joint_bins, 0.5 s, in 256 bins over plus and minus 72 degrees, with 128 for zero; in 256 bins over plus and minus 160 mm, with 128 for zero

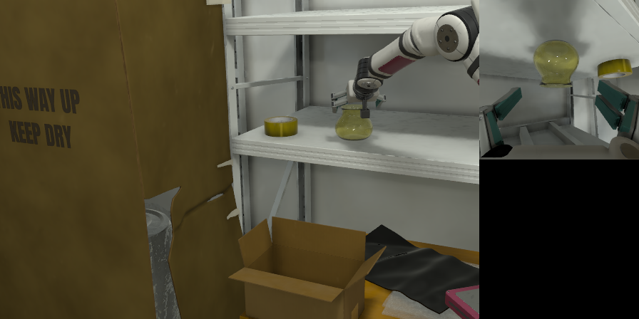R joints -23 39 -14 77 -58 20 78, 1095 97 392, 83 -21 -51, 25 97 0, 120. Torso joints 355. Camera -443 790 714, 94 -20 -28, -22 -98 -5

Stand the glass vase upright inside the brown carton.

127 129 125 128 126 126 131 255 128
